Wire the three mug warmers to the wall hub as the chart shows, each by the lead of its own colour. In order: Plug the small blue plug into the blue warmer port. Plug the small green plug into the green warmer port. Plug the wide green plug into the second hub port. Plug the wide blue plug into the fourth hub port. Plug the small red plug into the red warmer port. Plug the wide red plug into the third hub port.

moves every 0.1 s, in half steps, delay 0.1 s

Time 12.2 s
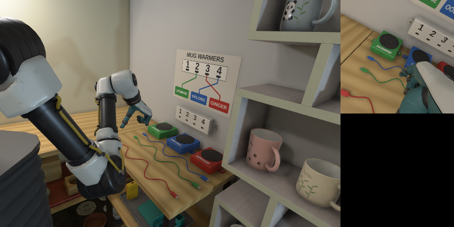C521 R468584432474596510577514562072t515488623i515605624m506544574r490540566l479539560e461583347

hold
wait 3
R494494498
hold
hold
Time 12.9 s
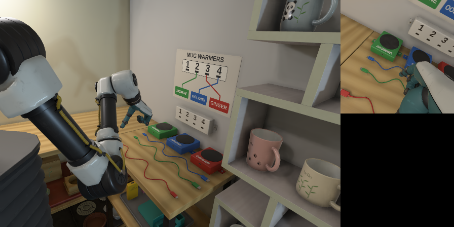C521 R468584432474596510577514562072t515488623i515605624m506544574r490540566l479539560e461582347

hold
R492506510t500503501i500498501
R487516525
R480528542
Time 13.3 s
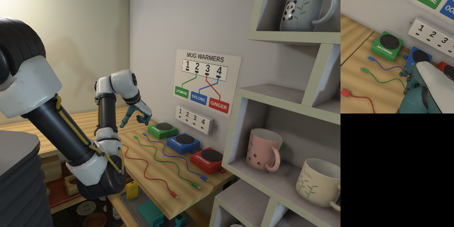C521 R467584433474596510577514562071t515488623i515605624m506544574r490540566l479539560e460583348

R476538555
R472546567
R471550570
R472546565
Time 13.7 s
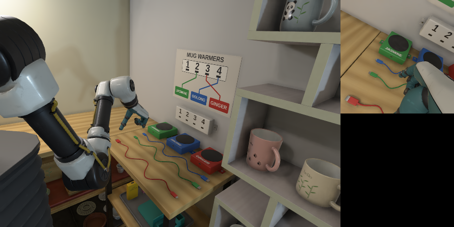C521 R463592443474596510577515562067t515491624i515603625m506544574r490540566l479539560e447585355

R476538553
R484524537
R488516523
R494506511
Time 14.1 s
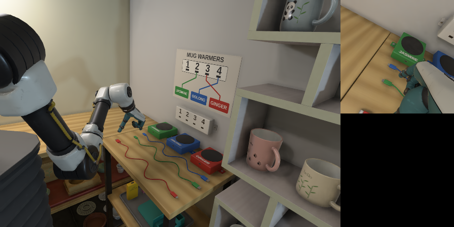C521 R459601455474596510577515562067t515491624i515603625m506544574r490540566l479539560e438584362

hold
R498496499
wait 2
R497514497500498500500
R497532497
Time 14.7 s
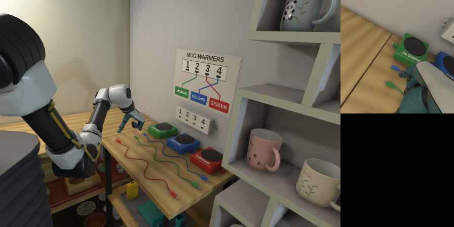C521 R458602457474596510577514562067t515491624i515603625m506544574r490540566l479539560e437583363

R497542497
R496536494
R482526484
R469516473
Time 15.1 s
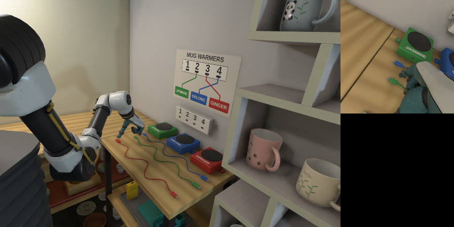C521 R458608456474596510576514563067t515491624i515603625m506544574r490540566l479539560e437585360

R459500465
R460486468
R486470491501500498500
R519464519
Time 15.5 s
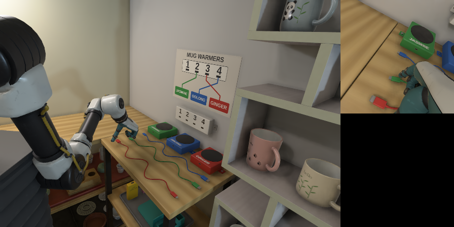C521 R452611451474596510576514563067t515491624i515603625m506544574r490540566l479539560e430587355

R551472549503500497500
R565486564504500495500
R564496561504500495500
R551500549503500497500
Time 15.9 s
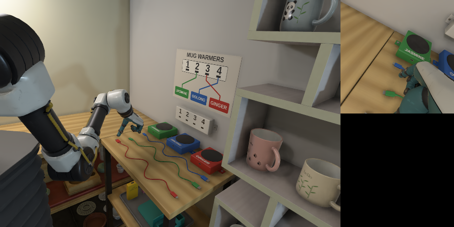C521 R457606457476596511577512563067t515491624i515603625m506544574r490540566l479539560e437584362

R532512530
R514522515503500499500
R505528504
R502524501
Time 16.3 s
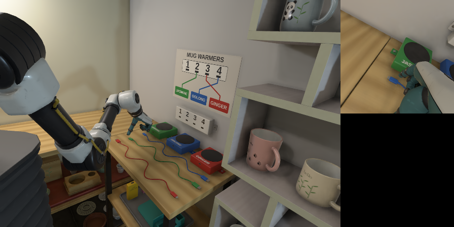C521 R467608466477597512577510563067t515491624i515603625m506544574r490540566l479539560e442580368

R501512498
R498502499
hold
hold
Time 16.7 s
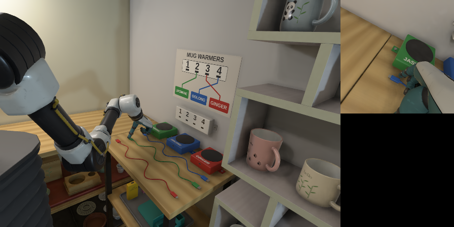C521 R467613466478597513577509563067t515491624i515603625m506544574r490540566l479539560e442581367

hold
R490496491t500512501i500488501
R482496484
R472498476t500511499i500488498
R465498472t500507495i500490490
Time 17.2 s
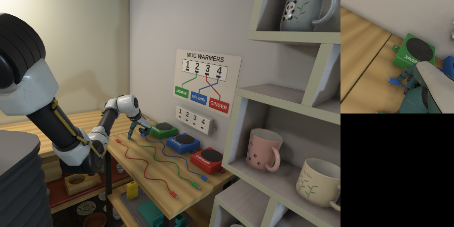C521 R465613465478597513577509563051t515501625i515592626m506544574r490540566l479539560e441582366

R462496469t499508489i500488483
R463494471t500511483i500490484
R471486478t501510486i501491491
R484476486t501511491i501490497
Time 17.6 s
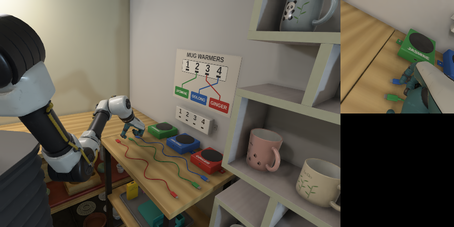C521 R459613459478597513577509563035t515511615i516578610m506544574r490540566l479539560e436585361

R497474495504500501500t501510497i501488500
R509480503509500503500t501512499i500495500
R521494507515500505500i501495500
R526502511521502507500t500498500i501498499r500500499l500500499
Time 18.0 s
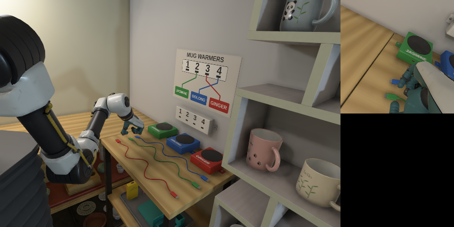C521 R458609459477596517577507564014t517526607i517567608m506544574r490540566l479539560e435585359

R528510511522502509500t500501498i502491496m500500498r500500498l500500498
R528510511522502509500t500499500i500498500m500500501r500501500l500500499
R525508508519502506500t500503500m500500501r500500501l500500501
R517504506515502505500t500501500i499501501m500500501r500500501l500500501
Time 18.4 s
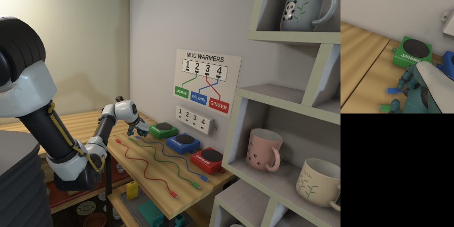C521 R464611462471591531577503563010t517527606i518562606m506543574r490540565l478539559e443586354

R511500504511500504500t501507498i501494498m500500498r500500498l501500499
R508500503508500503500t501502500i500501500m501500500r500501500l501500500
R504500501t500503499i500498499m500500499r500500499l501500499
R500498500t500498501i499504501m500500501r500500501l500500501
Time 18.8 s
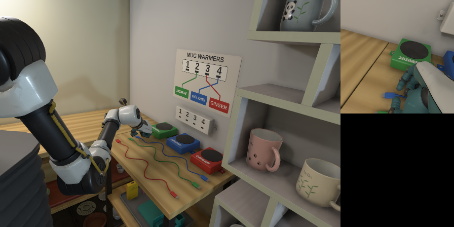C521 R467612463469588537578500563006t518531605i518561607m507543573r490541565l479539559e447586351

hold
Rm500500501
Ri500501501
R499492497500498500500
R501486498500492500500
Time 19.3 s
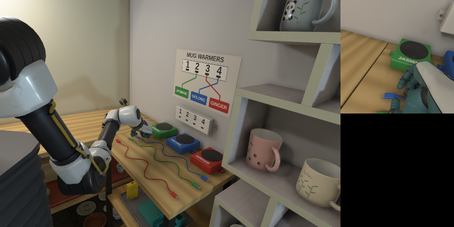C521 R467612463469587538578500563009t518530606i518564607m506543574r490540566l479539560e447586351

R503480499500486500500
R506476502500480500500
R508478503500476500500
R508488503500472500500
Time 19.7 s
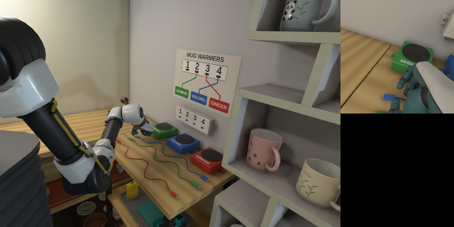C521 R467609463466588535572500569009t518530606i518564608m506543574r490540566l479539560e451585351

R508502501500472500500
R506512500500474500500
R504514499502480501500
R503512499502486501500
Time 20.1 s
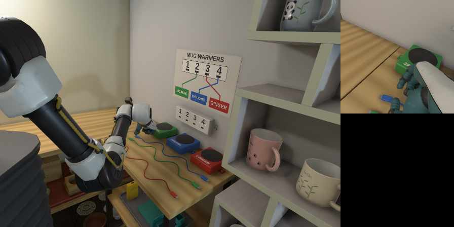C521 R469610464460588527557500582009t518530606i518564608m506543574r490540566l479539560e458582352

R501508498
hold
R498496499500500500500
hold
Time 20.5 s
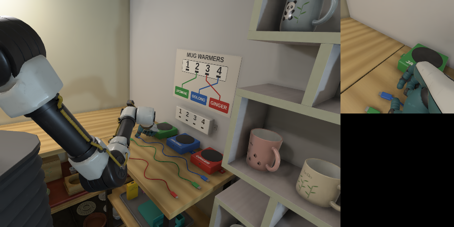C521 R470612464458587525552500585009t518530606i518564608m506543574r490540566l479539560e460582352

hold
R496514499500498500500
R496530501
R496534501
R496524501501500498500
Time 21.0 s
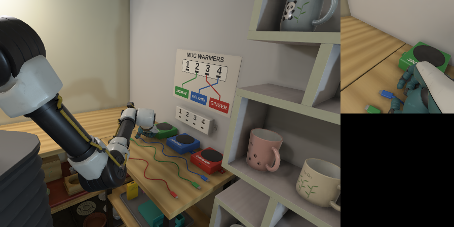C521 R469615464458587525551500586009t518530606i518564608m506543574r490540566l479539560e459582352

R496512499
R499504497
hold
hold
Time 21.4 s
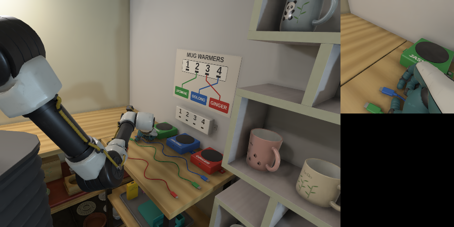C521 R469618464459587525551499586009t518530606i518564608m506543574r490540566l479539560e458582352

Rt499504501i500495500
hold
hold
Rt499503500i500495500
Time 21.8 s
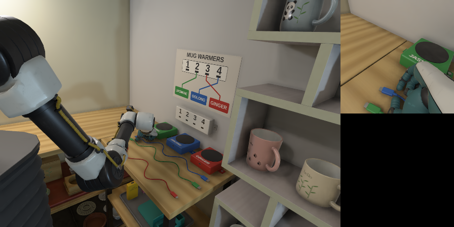C521 R469618464459587525551499586004t518532606i518560608m506543574r490540566l479539560e458582352

hold
Rt499498500i500495500
Ri500496500
Ri500496501
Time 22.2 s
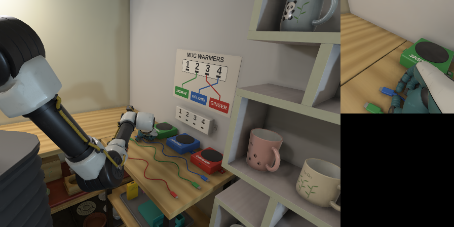C521 R469618464459587525551499586001t518534606i519556607m506543574r490540566l479539560e458582352

Ri500498501
Rt500506498i501495497m500500499r500500499l500500499
Rt501514494i502489492m500500497r500500497l501500497
Rt502519491i504485489
Rm500500497r500500497
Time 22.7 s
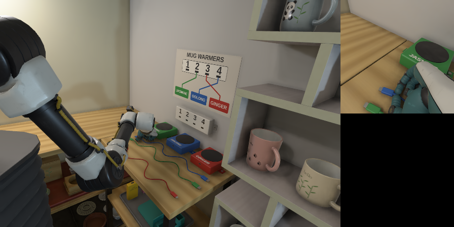C521 R469619464459588525551500586000t519536604i520550605m506543573r490540565l479539559e458582352

Rt501516491i502486491m500500497r500500497l501500497
Ri503486491m500500497
Rt501516491m500500497r500500497
Rt501517490i503485489m500500497r500500497l500500498
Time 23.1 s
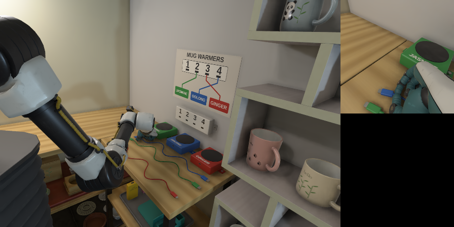C521 R469619464459587525551500586000t518537605i520550606m507543570r490540562l479539556e458582352

Rt502518490m500500497l500500498
Ri504484489m500500497r500501497
R499500497m500500497l500501498
R499488497t502518489m500501498
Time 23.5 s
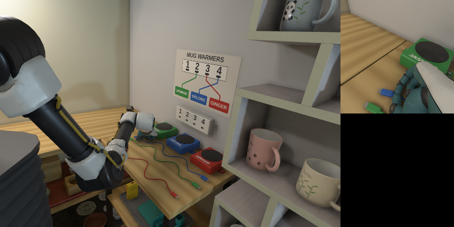C521 R469619464459587525551500586000t518538606i520550607m507544565r490540558l479539553e458582352

R497474497t502519488i504484487m500501498r499501499
R499458491500506500500t502518489i504485488m500501499l500501499
R499454483500514500500t501513493i503488492m500501499r500501499
R504462476501526498500t501510495i502491494m500501499r500501499l500501499
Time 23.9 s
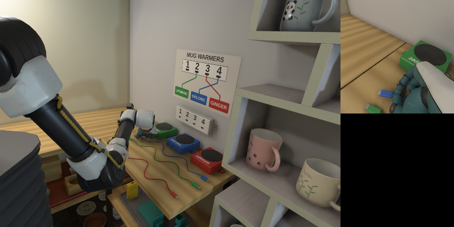C521 R469615464459588525552500585000t518538606i519550608m507545563r490541557l479540551e459582352

R506472470501534498500t501511494
R509478467503538499500r500502499l500501500
R511480468503540499500t501513493i503489492
R509484467501540498500t501515491i503487490
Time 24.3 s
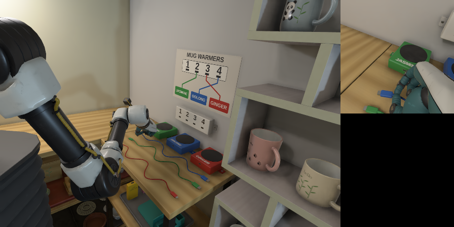C521 R471609458466588534570499572000t518538607i519550608m507546562r490542556l478542550e457585346

R509486467501540498500t502516490i504486489
R509488467503540499500t502518488i504484487m500500501
R509492467503540499500t502520487i504483486
R509496467501540498500
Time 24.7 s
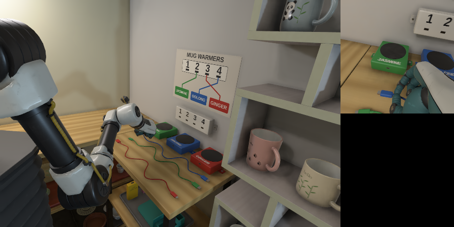C521 R473606453476587542585498552000t518538607i519550608m507546562r490543555l478542551e451587342

R508498469501540498500
R508498469501540498500
R508500469501540498500
R510498470501540498500
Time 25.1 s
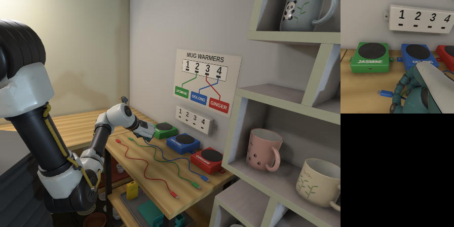C521 R476606446492587549597496523000t518538607i519550608m507546563r490544555l478542551e444589340

R510498470501538498500
R508498469503540499500t502516490i503486489m500500499
R508498469503540499500t501511493i502489492
R508498469500540500500t501511494i502490493
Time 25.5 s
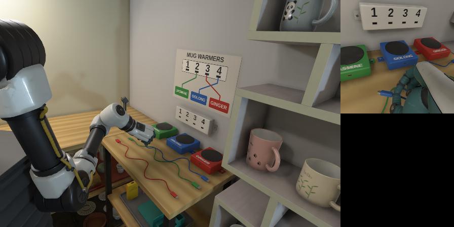C521 R479606440506586550600496495000t518538607i519550608m507546563r490544555l478542551e438590341

R510498470500540500500t501510494
R509502472501540498500
R509506472501540498500
R510510470501540498500
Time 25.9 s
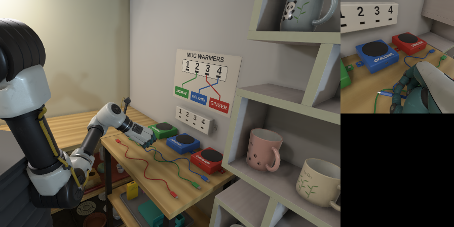C521 R482607434520586547594495467000t518538607i519550609m507546562r490544555l478542551e435590344

R510512470501540498500m500500501
R510516470501540498500
R511516474503540499500
R519516481503538499500
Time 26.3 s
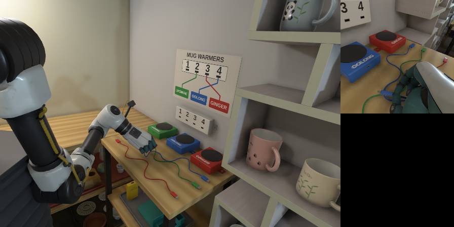C521 R485610428534585540582495443000t518538607i519550609m507546563r490544555l478542551e434589347

R528512490500534500500
R539508509500524500500
R546504528500512500500t501511494
R547502537t501510494
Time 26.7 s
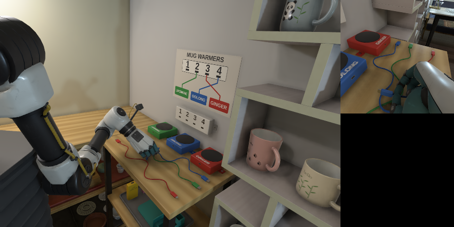C521 R490613426542585532566495425000t518538607i519550609m507546563r490544555l478542551e438587353

R543498535
R535496528
R525496521
R511496510
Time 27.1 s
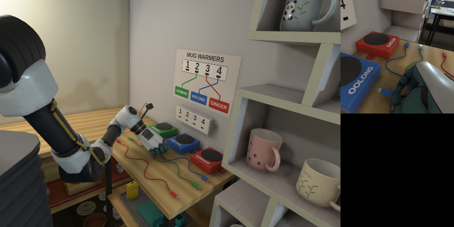C521 R500614433543585531565495424000t518538607i519550609m507546563r490544555l478542551e444583360

R503496503
hold
hold
hold
